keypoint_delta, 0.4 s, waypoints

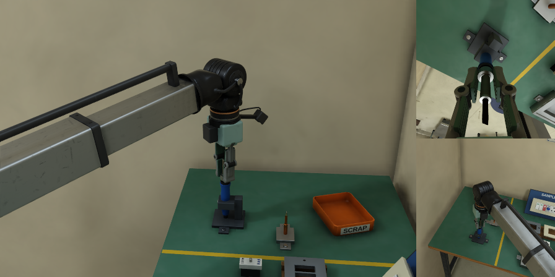R 25 528 943, 0 100 0, 48 0 -88, 21. Camera 1459, -1 42 91, 100 3 0

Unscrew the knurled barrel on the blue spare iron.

R500497500493501511507501489
